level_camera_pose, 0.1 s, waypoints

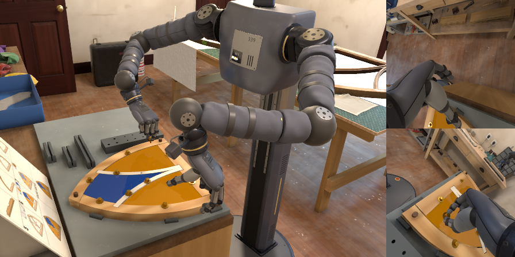R -134 656 1145, 3 100 -2, 73 -3 -68, 1, tips 15 35 124, 16 57 125, 7 45 63, -10 43 56, -22 42 51. L 22 561 674, -32 94 10, -90 -34 29, 84, tips 3 26 115, 21 -73 126, 2 -74 126, -10 -40 67, -22 -39 60. Base. Camera 761, 2 47 88, 100 -3 0
R466664536503600498573497432001t500500500i500500500m500500500r500500500l500500500 L506640418468594510410466529084t500500500i500500500m500500500r500500500l500500500 B500500500

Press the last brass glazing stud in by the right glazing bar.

R464664512502600497562497421000t501509497i501491497r500499501 L506640419468594510410466529083t499500500i500501500r500500499l500500499
